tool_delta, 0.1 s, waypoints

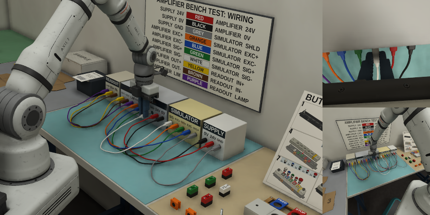R -39 643 1432, 1 100 1, 67 0 -75, 11. Base. Camera 700, 2 40 92, 100 -4 0

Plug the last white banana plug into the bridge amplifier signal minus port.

R512499501500500500489 B500500500
